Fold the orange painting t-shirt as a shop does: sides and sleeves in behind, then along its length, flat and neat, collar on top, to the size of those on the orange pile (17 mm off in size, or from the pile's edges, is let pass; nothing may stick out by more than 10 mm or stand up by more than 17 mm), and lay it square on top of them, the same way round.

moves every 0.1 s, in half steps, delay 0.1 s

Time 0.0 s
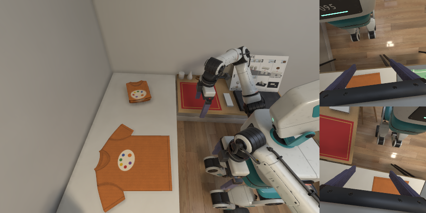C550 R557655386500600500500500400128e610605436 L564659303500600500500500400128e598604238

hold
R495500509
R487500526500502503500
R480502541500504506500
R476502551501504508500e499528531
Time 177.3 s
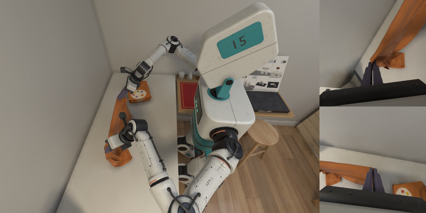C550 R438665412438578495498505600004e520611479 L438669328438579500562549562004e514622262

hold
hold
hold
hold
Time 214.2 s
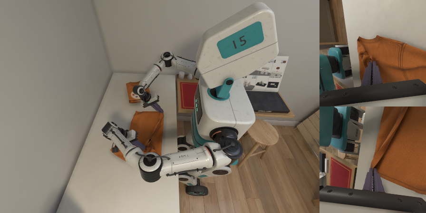C550 R506716425556583500417556500004e515638480 L478710350556583500417555495002e493637297

R503494500500500503500 L527470497500500503500
R503494500500500503500 L531468495500500503500
R504496498500500503500 L534464495500500503500
R506496500499500504500 L537462495500500503500e512470471
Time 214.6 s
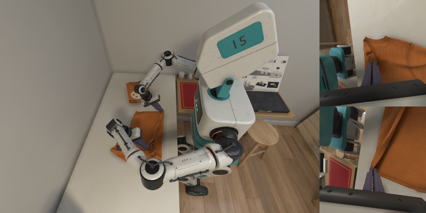C550 R507715425554584500416554500004e516637481 L484704349553585500415553495002e494634292

R507496501499500504500 L539464495499500504500
R507496501502500504500 L542466495499500504500
R508494499502500504500 L548472494500500506500
R508496499500500506500 L555480495500500506500
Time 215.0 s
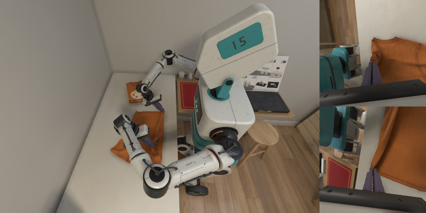C550 R509714425551586500414551500004e518636483 L494695348549587500413549495002e499627283

R510496501499500504500 L556486497502500504500
R510498501499500504500 L549492498500500503500e513488479
R506500500500500500500 L516506500500500500500e503496497
R500504500500500494500 L479522503500500494500e491512513
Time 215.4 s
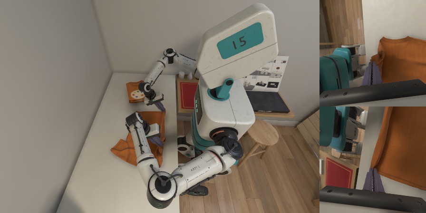C550 R511713425547588500412547499004e519635485 L505693348545589500411545495002e501625278

R494506500499500492500 L458534505499500492500e483524525
R494506500499500492500 L452538506500500494500e482524529
R494506500501500493500 L455538505500500494500e483522531
R493506499501500493500 L459534504500500494500
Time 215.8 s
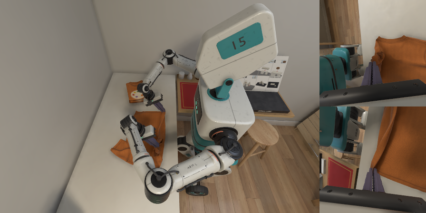C550 R510714425552585500415552500004e518636484 L497699349550587500413549495002e498629283

R494506500500500494500 L463530505500500494500
R496506499501500496500 L468530503500500494500
R497506500500500497500 L473530503501500496500
R497504500500500497500 L476530503500500497500
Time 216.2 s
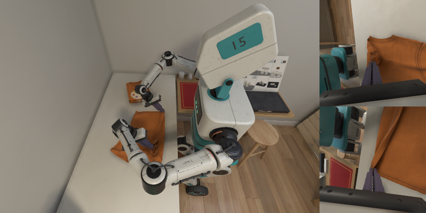C550 R509715425556583500417556500004e516638481 L489706350554584500416554494002e495634290

R496502502 L479528503500500497500
R497504500500500497500 L483526501500500497500
R499504499 L487522502
R499502499 L490518502
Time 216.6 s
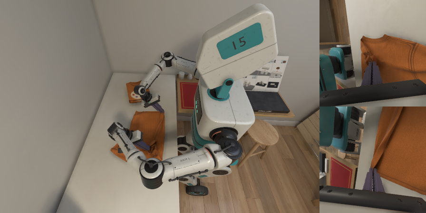C550 R508716425557582500418557500004e515639480 L484713350557582500418557494002e493640296

L494512500500500500500
hold
hold
hold
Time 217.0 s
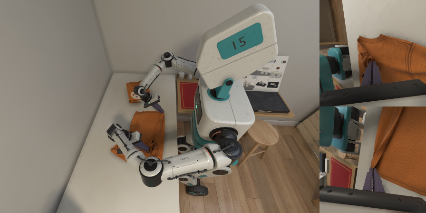C550 R508716425557582500418557500004e515639480 L483715350557582500418557495002e493641296

hold
R497498500500500500519 L497496500501500499520
R494494500500500500540 L494494500501500499540
R494492500 L494494500500500500540
R494492500500500500532 L494492500499500499538
